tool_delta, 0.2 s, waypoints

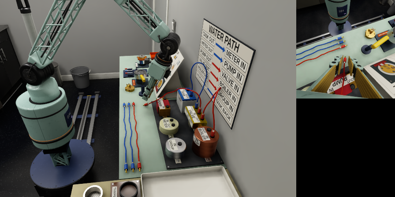R -7 619 979, -33 93 15, 40 0 92, 24. Camera 701, 0 55 84, 100 0 0

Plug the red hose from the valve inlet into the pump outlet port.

R499501502500501500500
